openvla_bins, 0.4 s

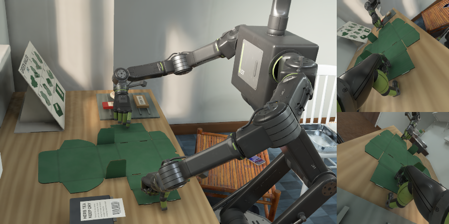R -181 63 1583, -5 95 31, 23 31 -92, 28, tips 16 17 106, 16 77 107, 6 44 75, -10 40 66, -21 39 60. L -32 276 1153, -11 85 52, 34 52 -78, 28, tips 16 -17 107, 16 -77 108, 6 -44 74, -10 -40 66, -22 -39 60. Base. Camera 739, 7 -90 -42

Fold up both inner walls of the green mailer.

130 131 118 128 128 128 76 128 128 128 128 128 128 128 128 128 128 128 128 128 128 128 124 121 139 128 128 128 76 128 128 128 128 128 128 128 128 128 128 128 128 128 128 128 128 128 128
